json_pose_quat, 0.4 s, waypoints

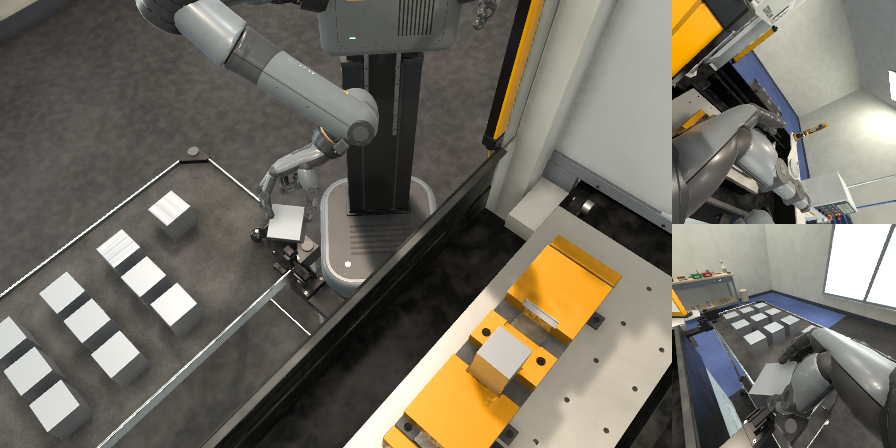R 484 -211 1105, 61 -14 -78, -22 -97 0, 54, tips 16 12 124, 26 79 125, 6 85 125, -14 43 57. L 335 65 1457, 85 -53 6, -52 -82 21, 96, tips 17 13 122, 29 -106 124, 6 -107 125, -18 -107 121. Camera 1063 -92 1987, -53 -3 -85, 2 100 -5
{"right": {"position": [0.484, -0.211, 1.105], "rotation": [0.039, 0.937, -0.106, 0.330], "gripper": 0.054, "thumb": [0.016, 0.012, 0.124], "index": [0.026, 0.079, 0.125], "middle": [0.006, 0.085, 0.125], "ring": [-0.014, 0.043, 0.057]}, "left": {"position": [0.335, 0.065, 1.457], "rotation": [0.273, 0.677, -0.116, 0.674], "gripper": 0.096, "thumb": [0.017, 0.013, 0.122], "index": [0.029, -0.106, 0.124], "middle": [0.006, -0.107, 0.125], "ring": [-0.018, -0.107, 0.121]}}

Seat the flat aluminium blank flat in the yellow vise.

{"right": {"position": [0.543, -0.070, 1.110], "rotation": [-0.028, 0.939, 0.069, 0.335], "gripper": 0.039, "thumb": [0.019, 0.042, 0.118], "index": [0.025, 0.068, 0.123], "middle": [0.006, 0.065, 0.121], "ring": [-0.013, 0.043, 0.057]}, "left": {"rotation": [0.273, 0.677, -0.116, 0.673]}}
